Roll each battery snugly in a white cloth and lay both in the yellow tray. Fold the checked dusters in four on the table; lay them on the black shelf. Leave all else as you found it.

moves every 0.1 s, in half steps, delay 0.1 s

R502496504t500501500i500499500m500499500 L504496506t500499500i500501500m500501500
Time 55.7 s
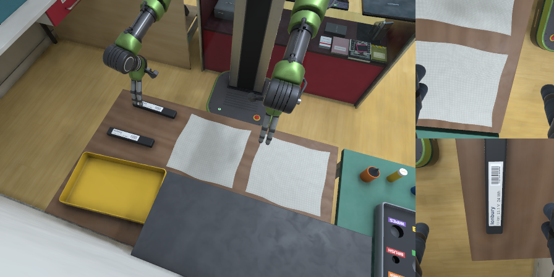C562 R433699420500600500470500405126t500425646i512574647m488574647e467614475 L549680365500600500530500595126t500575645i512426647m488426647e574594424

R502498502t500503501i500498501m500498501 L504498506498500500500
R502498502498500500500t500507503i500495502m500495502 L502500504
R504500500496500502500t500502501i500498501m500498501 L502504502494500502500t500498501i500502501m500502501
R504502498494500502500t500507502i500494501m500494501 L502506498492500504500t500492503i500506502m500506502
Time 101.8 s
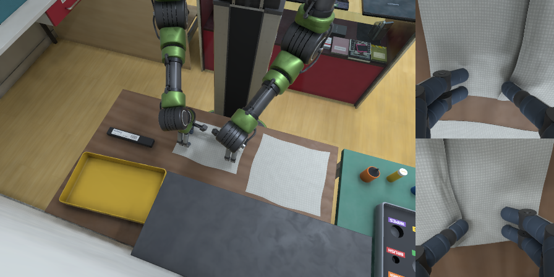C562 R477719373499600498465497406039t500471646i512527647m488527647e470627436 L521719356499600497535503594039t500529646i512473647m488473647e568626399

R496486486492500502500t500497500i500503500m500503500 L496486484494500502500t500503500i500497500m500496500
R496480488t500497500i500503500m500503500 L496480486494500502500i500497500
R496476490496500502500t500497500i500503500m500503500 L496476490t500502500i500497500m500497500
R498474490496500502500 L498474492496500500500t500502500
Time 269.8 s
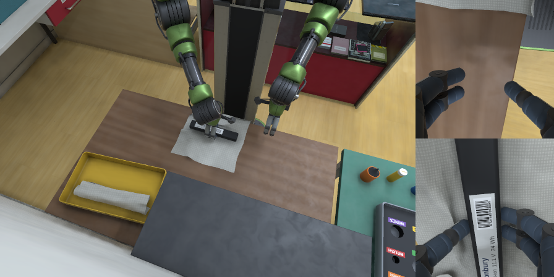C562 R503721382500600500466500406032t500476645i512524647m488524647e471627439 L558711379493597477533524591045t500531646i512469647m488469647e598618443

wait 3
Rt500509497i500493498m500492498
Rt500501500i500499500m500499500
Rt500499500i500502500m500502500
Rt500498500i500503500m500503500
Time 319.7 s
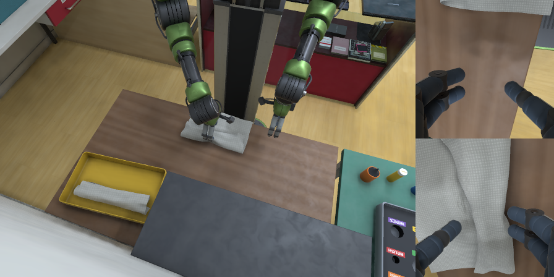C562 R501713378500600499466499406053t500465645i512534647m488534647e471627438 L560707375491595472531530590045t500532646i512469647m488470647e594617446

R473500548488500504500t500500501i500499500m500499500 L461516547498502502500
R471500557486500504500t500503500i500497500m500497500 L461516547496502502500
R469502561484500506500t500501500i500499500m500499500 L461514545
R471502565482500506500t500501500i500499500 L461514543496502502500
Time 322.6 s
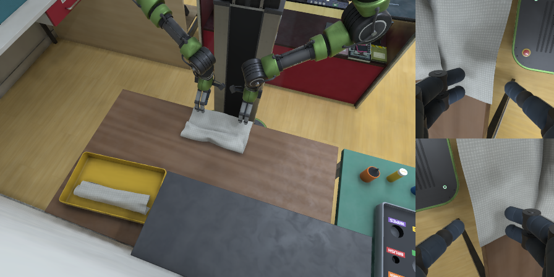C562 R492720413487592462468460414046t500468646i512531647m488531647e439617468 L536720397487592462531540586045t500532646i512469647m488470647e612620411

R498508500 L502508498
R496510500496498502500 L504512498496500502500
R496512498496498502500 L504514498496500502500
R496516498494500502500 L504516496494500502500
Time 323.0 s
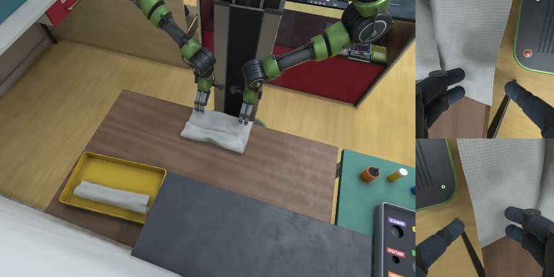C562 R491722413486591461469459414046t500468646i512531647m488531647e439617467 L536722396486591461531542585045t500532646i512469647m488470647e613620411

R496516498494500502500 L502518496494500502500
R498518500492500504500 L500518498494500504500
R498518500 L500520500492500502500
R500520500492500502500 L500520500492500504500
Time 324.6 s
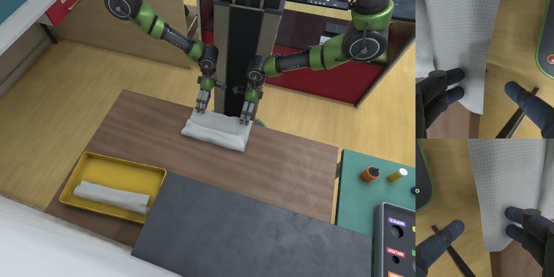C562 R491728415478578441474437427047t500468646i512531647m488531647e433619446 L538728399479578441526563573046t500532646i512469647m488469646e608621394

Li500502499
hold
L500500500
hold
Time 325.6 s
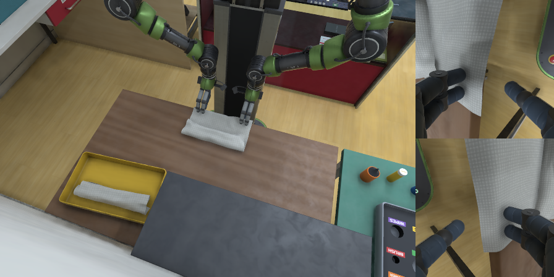C562 R491728415478577440474437427045t500468646i512529646m488530646e433619446 L537728399479578441526563573045t500532646i512470646m488470646e608621395

R492500478 L492498476
R492500476 L492498476
R492498478i500499500 L494498478t500499500i500501500m500500501
R496496484t500504499i500496499m500497500 L496496484t500496499i500503499m500502500
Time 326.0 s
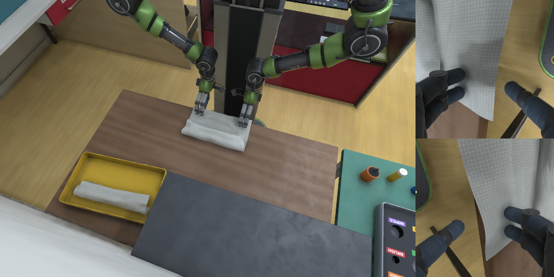C562 R490728412479578441473437427045t500468646i512530647m488530646e433619451 L536728395479578441526563573045t500532646i512470647m488470646e609621398

R498494492t500504500 L498494492t500496500i500504500
R500490496t500505499i500496499m500497500 L500490498t500495499i500504499m500503499
R500488500t500510498i500492499m500493499 L500488500t500490498i500508499m500508499
R502486502t500501500i500500501m500499500 L500486502t500499500i500501500m500501500
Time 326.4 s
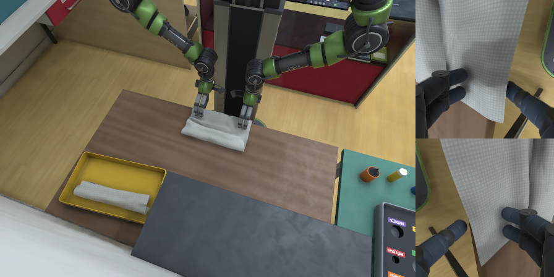C562 R489727410479578441473438427039t500471645i512527646m488527646e434619454 L535727393479578441526563573039t500528645i512473646m488471646e610621400

R502486504t500506499i500496499m500495499 L500486502t500496499i500503500m500502500
R502488504t500503500 L502488504t500496499i500503500m500502500
R502490504t500505499i500496499m500496499 L502488504t500495499
R502490504t500504499i500496499m500496499 L502490506
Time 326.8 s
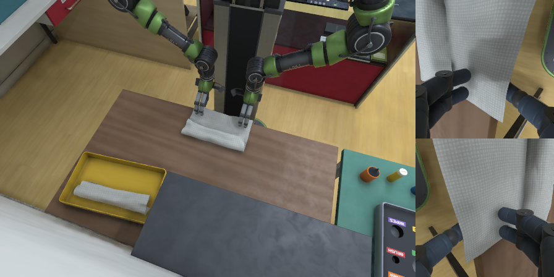C562 R490725410479578441473438427028t500477644i512523646m488523646e432618454 L535725394479578441526563573031t500524644i512477646m488475646e611620400

R502490504t500502500i500498500m500498500 L502490506t500497500i500502500m500502500
R502490506t500502500i500498500 L502492506t500497500i500502500m500502500
R502492506t500502500i500498500m500498500 L502492506t500497500i500502500m500503500
R502492506t500503499i500497500m500497500 L502492504t500496499i500503499m500504499
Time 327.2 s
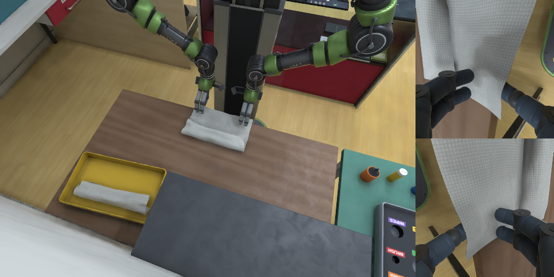C562 R490724411479578441473438427022t500480644i512520645m488520645e431618453 L536723395479578441526563573024t500520644i512480646m488478646e612620398

R502492504t500504499i500497500m500496500 L502492504t500495499i500504499m500504499
R502494504t500501502i500498502m500498502 L502494504t500499502i500503501m500503501
R502494504m500498501 L502494504t500499502
Rt500500502i500497501m500497501 Lt500499502i500502501m500502501
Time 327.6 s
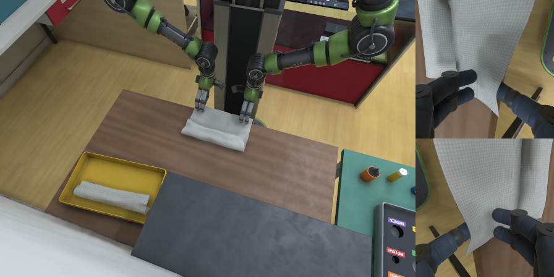C562 R490722411479578441473438427016t500484643i512517646m488517646e430617452 L536722395479578441526563573016t500516644i512483645m488482645e612619397

Rt500500501i500499500m500499500 Lt500497500i500504500m500504500
Rt500508497i500493498m500494498 Lt500498500m500505500
Rt500503500i500496500m500497500 Lt500496498m500502499
R500500502t500503499i500497499m500498499 L500500502t500490496i500507498m500507498
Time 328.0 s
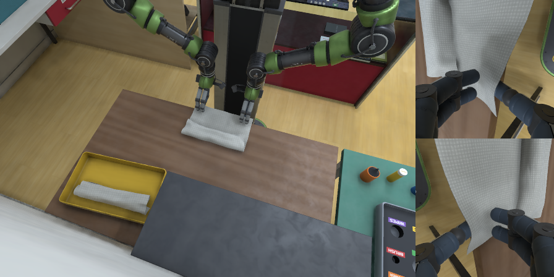C562 R490722412479578441473438427013t500484645i512514646m488514646e430617452 L536722395479578441526563573012t500514645i512486646m488485646e612619397

Rt500508497i500494498m500494498 Lt500499500i500501500m500501500
Rt500501500i500499500m500500501 Lt500494498i500505498m500505499
Rt500506498i500495499m500495499 Lt500503502i500500501m500500501
Rt500497503i500502502m500501502 Lt500498500i500502500m500502500
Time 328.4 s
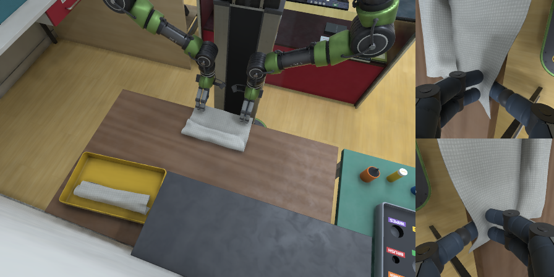C562 R490722412479578441473438427001t500491643i512509645m488509645e430617452 L536722396479578441526563573003t500510644i512490646m488488646e612619397

Rt500501500i500499500m500499500 Lt500493497i500507498m500506498
Rt500505498i500495498m500495498 Lt500500501i500501500m500501500
Rt500512494i500490496m500491496 Lt500497499i500503499m500503499
Rt500516492i500487494m500487494 L500498502t500501503i500501502m500501502
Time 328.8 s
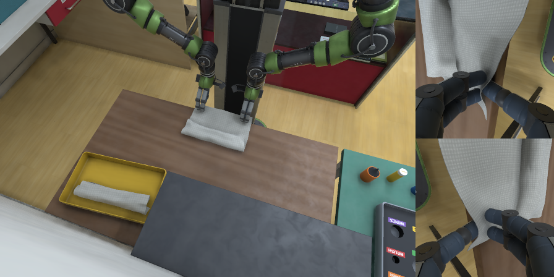C562 R490722412479578441473438427000t500492644i512508645m488509646e430617452 L536722396479578441526563573000t500506643i512494645m488492645e612619397

R500498502i500488495m500489495 Lt500499502
Rm500489495 Li500502501m500502501
Rt500514493 Lt500496500i500505500m500504500
Rm500489495 Lt500495500i500506500m500505500
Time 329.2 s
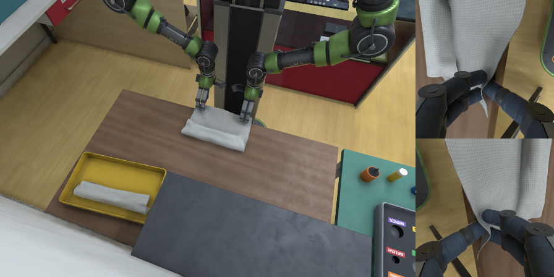C562 R490722412479578441473438427000t500495643i512506645m488506644e430617451 L536722396479578441526563573000t500506646i512494647m488493647e612619397

Ri500488494 Lm500505500
Rt500514492 Lt500498499m500506500
Rm500488495 Lt500488494i500510495m500509496
Lt500480489i500517491m500515492
Lt500475486i500520489m500518490
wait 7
R500496498 L500494498502502498500
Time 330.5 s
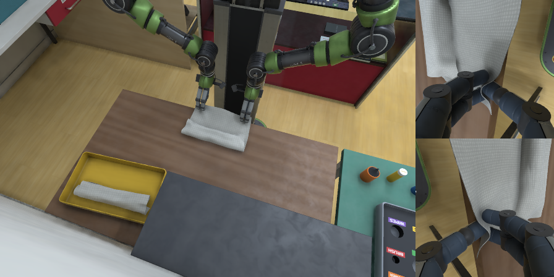C562 R490722412479578441473438427000t500495643i512506645m488505645e430617451 L536722396479578441526563573000t500505646i512496648m488496647e612619397

R500490496502500500500 L500490496504502498500
R498480492506500498500 L498480492506500498500
R498472488508500498500 L498474488508500498500
R496468484510500496500 L496468484510500496500
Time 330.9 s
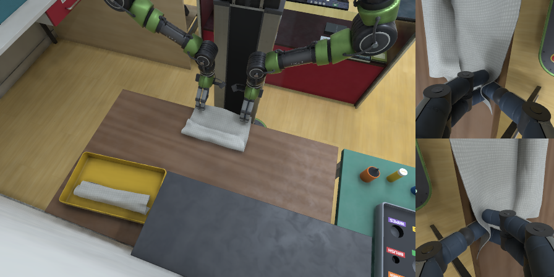C562 R490720411479579443473439425000t500495643i512506645m488505645e430617453 L536720395479579443527561574000t500505646i512496648m488496647e613619398

R496464480512500496500 L496464480512500496500
R494462478514500496500 L494462478514500496500
R494462476514500496500 L492462474514500496500
R492462474514500496500 L492462472514500494500
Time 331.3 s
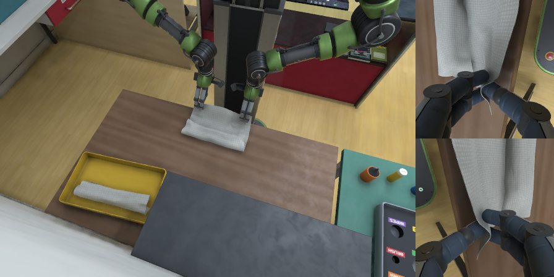C562 R489714408481584449472445421000t500495643i512506645m488505645e432616464 L535714392481584449529555579000t500505646i512496648m488496647e617618406

R492464472514500496500 L492464472514500494500
R489464470514500496500 L489464470514500494500
R489464468514500496500 L487464468514500494500
R487466466514500496500 L487466466516500494500
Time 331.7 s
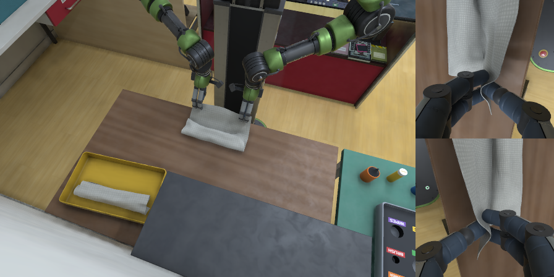C562 R488708404484588456470453417000t500495643i512506645m488505645e440616474 L533708387484588456531547583000t500505646i512496648m488496647e615618415

R487468464516500494500 L487470464516500494500
R487474462516500494500 L487474464516500494500
R487478462514500496500 L485478462514500496500
R485482460514500496500 L487482460514500494500
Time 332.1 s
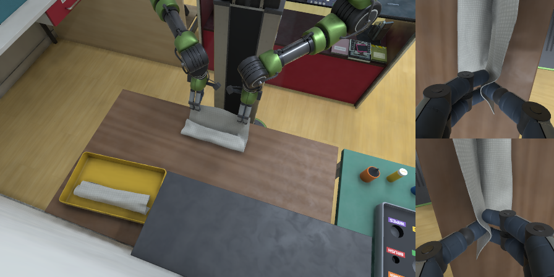C562 R486703398487592463469461413000t500495643i512506645m488505645e451617477 L531704382487592464532538587000t500505646i512496648m488496647e609620422

R485482458514500496500 L485484458514500494500
R483486456514500496500 L485486456514500494500
R483488456514500496500 L483488456512498494500
R483494456514500496500 L483492456512498494500
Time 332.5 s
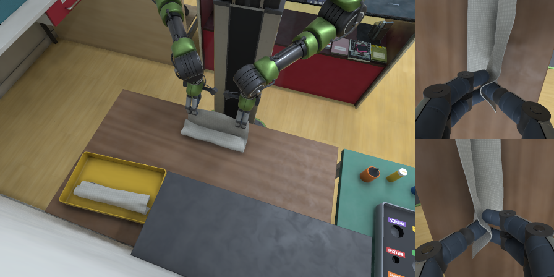C562 R483701392490595471468469410000t500495643i512506645m488505645e460620473 L529701375490595472533530589000t500504646i512496648m488496647e600623422

R485498456514500496500 L483498456512500494500
R485502456514502496500 L485504456514500496500
R485508456514502498500 L485508456514500496500
R485512458514500496500 L485512458514500496500
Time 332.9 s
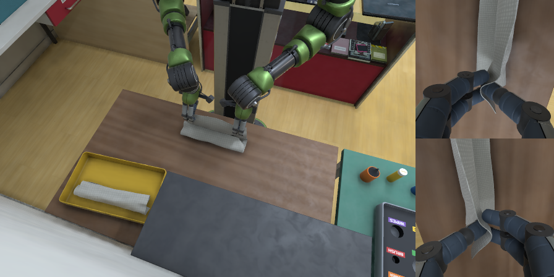C562 R481701385492597478467477408000t500495643i512506645m488505645e466624465 L526701368492597479534523591000t500504646i512496648m488496647e590625419

R485516460512500496500 L485516460512500494500
R485518462512500496500 L487520462512500494500
R487522464512500496500 L487522464512500494500
R487526466514500496500 L487526466514500496500
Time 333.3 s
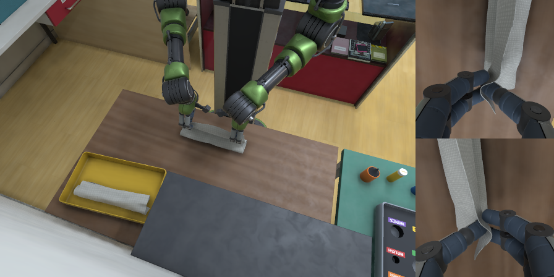C562 R478704378495599486467485407000t500495642i512506645m488505645e469626455 L524704362495599486534515593000t500504646i512496648m488496647e582627413

R489530470514500496500 L489530470514500496500
R492534474516500496500 L492534474514500494500
R492536478516500496500 L492538476516500494500
R494538480516500494500 L494540480516500494500
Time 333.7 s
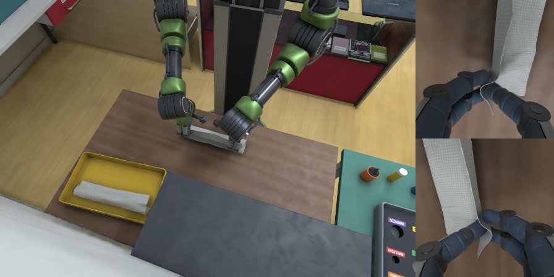C562 R477709373497600494466494406000t500495642i512506645m488505645e470627444 L522709357498600494535506594000t500504646i512496648m488496647e574627405

R494540484516500494500 L494540484516500494500
R496540488514500494500 L496538490514500496500
R498536492512500496500 L498534494512500496500
R498528496508500498500 L500528498
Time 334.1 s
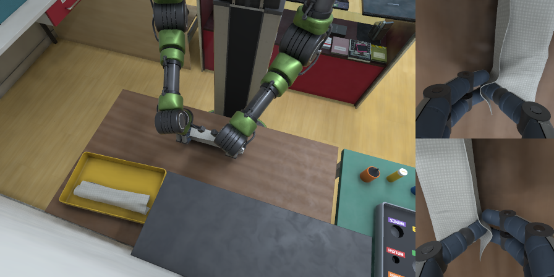C562 R476716370501600503466503406000t500495642i512506645m488506645e470627433 L521716354502600503535497594000t500504646i512496648m488496647e567626397

R500520500506500498500 L500520500506500498500
L500512500
hold
hold
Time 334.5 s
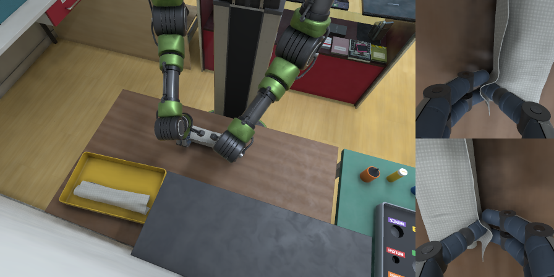C562 R476719370502600506466507406000t500495642i512506645m488506645e470627428 L521719354503600507535493594000t500504646i512496648m488496647e563625392

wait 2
R498502496t500512494i500489495m500490495 L500500496t500480489i500517491m500515492
R496504492t500504498i500496498m500497498 L498502492498498502500t500488494i500510495m500509495
R496506490498500500500t500495502i500504501m500505501 L496504488t500505498i500495498m500495498
R496506490496500502500t500490503i500508502m500508502 L496504488496498502500t500503500i500498499m500498500
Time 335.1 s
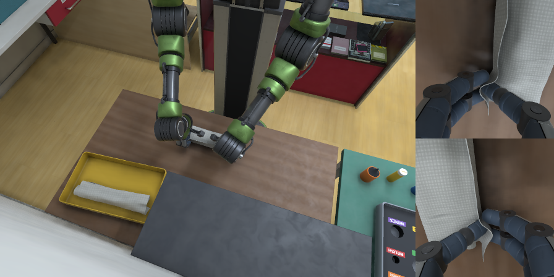C562 R475719370502600506466507406000t500495643i512506645m488506645e470626427 L521720353503600506535493594000t500504646i512496648m488496647e563625392

R496504490494500502500t500487503i500511502m500511502 L496504488494500502500t500513500i500488499m500489500
R498504492492500502500t500491502i500507501m500507501 L498504492492500502500t500508501i500493500m500493500
R498504494490500502500t500494500i500506500m500506500 L500504494490500502500t500511500i500489500m500489500
R498504494490500504500t500497500i500504500m500504500 L500504494490500504500t500503500i500496500m500496500
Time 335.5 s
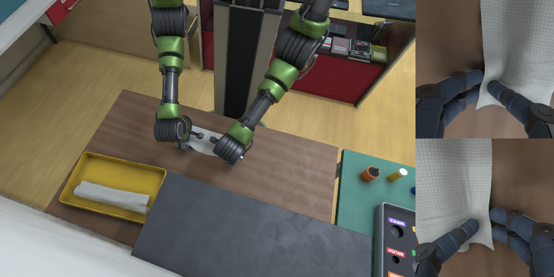C562 R474721368501600504466504406015t500484645i512515647m488515646e470626426 L520720351501600504534496594008t500513645i512488646m488489647e562625391

R498502490490500504500t500496500i500505500m500504500 L498502490490500504500t500506500i500493500m500493500
R496500486490500504500t500496500i500504500m500504500 L496500486490500504500m500496500
R494498482490500504500t500496500i500504500m500504500 L494498480490500504500t500506500i500494500m500494500
R494496478490500504500t500496500i500504500m500504500 L492496478490500504500
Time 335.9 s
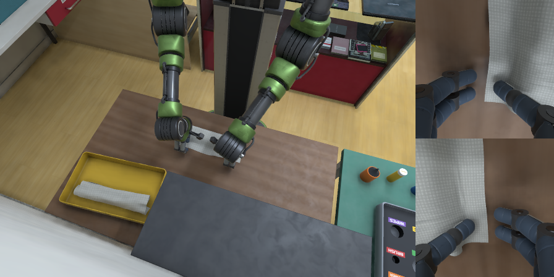C562 R474721366499600498466498406023t500479645i512520647m488519646e470626427 L520721349499600498534502594021t500520645i512482646m488482646e563625392

R494492478490500502500t500496500i500504500m500504500 L494492480490500502500t500504500i500496500m500495500
R494488482492500502500t500496500i500504500m500504500 L494490482492500502500t500504500i500496500m500496500
R496486486492500502500 L496486486492500502500i500496500m500496500
R496482488492500502500t500497500i500503500m500504500 L496482488492500502500t500504500i500496500m500496500
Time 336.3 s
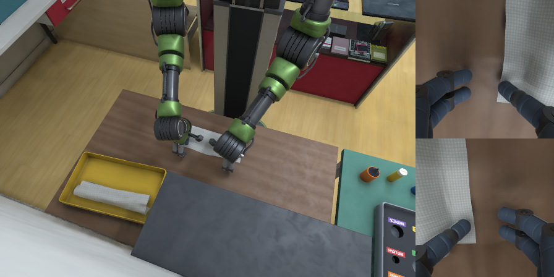C562 R473720362498600493466493406033t500475645i512524647m488524646e470626428 L518720345498600493534507594031t500525646i512477646m488476647e564625392

R498478490492500502500 L498476490492500502500
R498472490494500502500t500497500i500503500m500503500 L498472492494500502500t500503500i500497500m500497500
R498468492494500502500i500503500m500502500 L498468494494500502500t500502500
R500468496496500502500t500497500i500503500m500503500 L502468496494500502500t500502500i500498500m500498500
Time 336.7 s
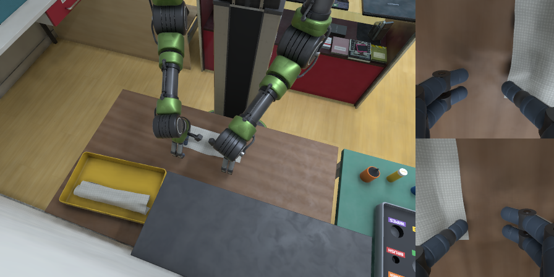C562 R472717360496599489466488407039t500472646i512527647m488527646e470627430 L518717343496599489534511593039t500528646i512473646m488473647e565626394

R504472500496500502500m500502500 L518470500494500504500
R508478504496500502500t500497500i500503500m500503500 L536474503490498504500t500502500i500498500m500498500
R516482508 L558476507488498504500t500501500m500499500
R522484510t500497500i500504500m500504500 L574476511484496504500t500501500m500498500
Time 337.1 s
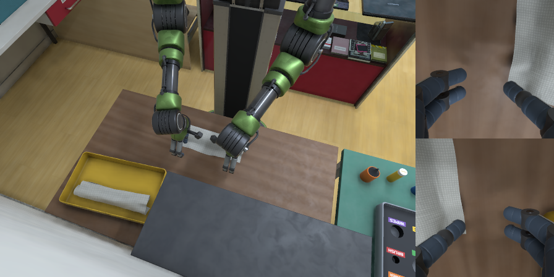C562 R472712359495599487466486407045t500469646i512530647m488530647e470627432 L519712342494599486533515593042t500530646i512471646m488471647e568627398

R530486513498500500500m500503500 L586474514484496504500t500501500i500499500m500499500
R534488517t500496500i500504500m500504500 L594476516484496506500t500502500i500498500m500498500
R540490521 L602478518484496504500m500499500
R544492523t500496500i500504500m500504500 L606480520484498504500t500502500i500498500m500498500
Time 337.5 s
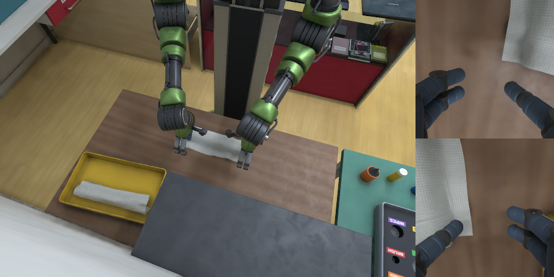C562 R477710361495599486466485407051t500466645i512533647m488533646e471627435 L532708344492597477531524592045t500532646i512469646m488469647e578627410

R551494529t500497500 L608482522484498504500
R555496533502500500500t500496500i500504500m500504500 L606484526486498502500
R557496533t500496500i500504500m500504500 L596486526486498502500t500501500i500499500m500499500
R559498533504500498500t500496500i500504500m500504500 L580488527486498502500
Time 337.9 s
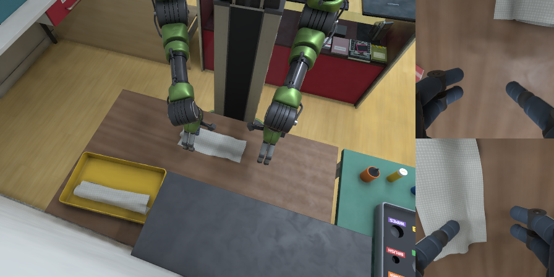C562 R484709365495599486467485407059t500462645i512537647m488537646e470627439 L550705347489595469529533590048t500533646i512468646m488468647e584625425

R561500531t500497500i500504500m500504500 L564490525488498502500
R561500529t500496500i500504500m500504500 L550490523488500502500
R556500525502500498500 L538492517490500502500
R550500521 L528494515492500502500
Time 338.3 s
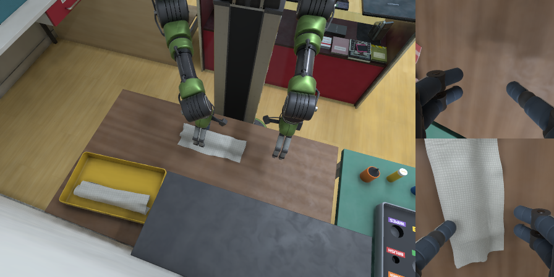C562 R494709370495599487467486407067t500458645i512542647m488542646e470627441 L562703351488592463528539588049t500534645i512467646m488467647e583622437

R540502515 L518496512494500500500
R530502511i500501500m500501500 L510498510494500500500
R518500508
R508500504502500500500
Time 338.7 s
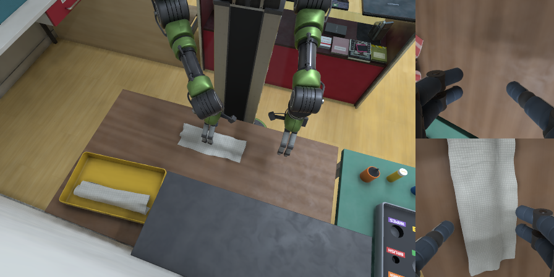C562 R502709373496599488466487407071t500456645i512543647m488543646e470627441 L565703352487590459527543586049t500534645i512467646m488467647e582620442

hold
hold
hold
R500502502
